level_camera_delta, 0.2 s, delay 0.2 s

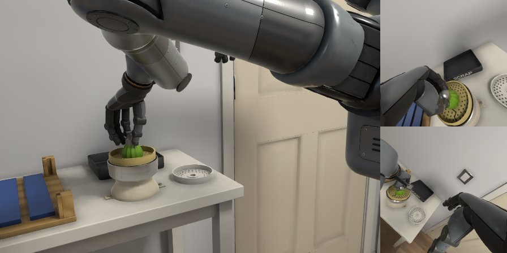R 109 31 829, 0 100 0, -57 0 82, 96, tips 17 -13 122, 29 106 123, 6 107 125, -18 107 121. L -144 208 809, 2 100 2, 72 0 -69, 18, tips 14 -32 122, 25 -66 124, 6 -67 124, -14 -61 121. Base. Camera 344, -1 22 97, 100 4 0

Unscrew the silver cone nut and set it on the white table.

R501500502500500500500 L502502504498396500485t513457475i498527489m500517494r500500500 B500500500
